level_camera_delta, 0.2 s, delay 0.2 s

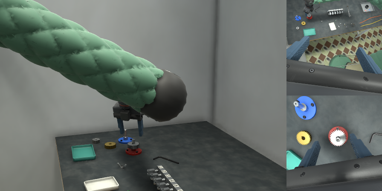R -51 444 1283, 9 96 25, 94 0 -34, 69. L -536 -108 1089, 67 73 -13, -15 -4 -99, 110. Camera 530, 0 23 97, 100 1 0

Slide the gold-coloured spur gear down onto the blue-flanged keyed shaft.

R474495515500534500500 L500500501500500500500
